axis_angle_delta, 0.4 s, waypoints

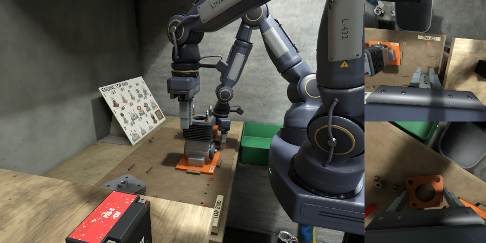R 388 -225 829, 10 0 -99, -55 83 -6, 92. L 407 189 1051, 0 0 -100, 0 100 0, 21. Base. Camera 242 742 1242, 29 -91 -31, -95 -30 -1

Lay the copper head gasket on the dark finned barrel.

right position: 0.4 2.4 15.1; rotation: 0.02 0.16 -0.99 12.7; gripper: 8.9
left position: 0.0 0.0 0.0
base: 0.0 0.0 0.0
